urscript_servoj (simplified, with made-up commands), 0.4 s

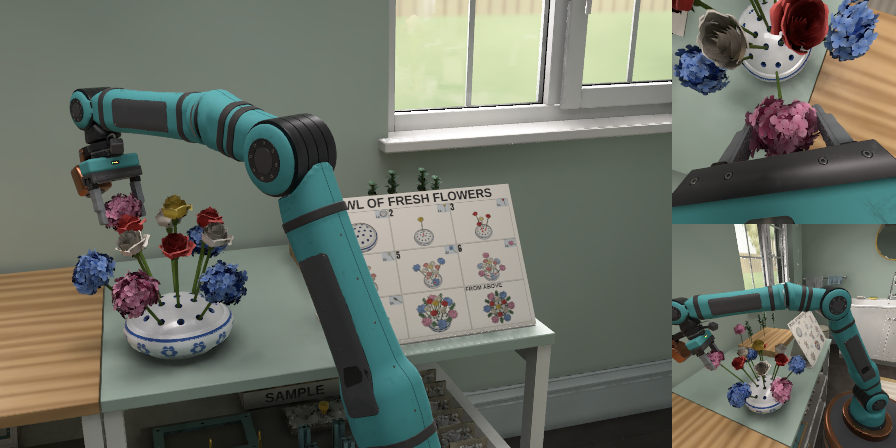R joints -49 21 71 2 106 4, 551 564 987, -24 -21 -95, -72 70 3, 76. Base. Camera -901 121 1423, 95 0 -30, 0 -100 -1
servoj([-0.8615, 0.3608, 1.2367, 0.0341, 1.8524, 0.0628])
rq_move(79)
set_base([0.000, 0.000, 0.0000])

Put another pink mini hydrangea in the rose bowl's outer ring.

servoj([-0.8663, 0.3489, 1.2738, 0.0397, 1.8329, 0.0694])
rq_move(85)
set_base([0.000, 0.000, 0.0003])
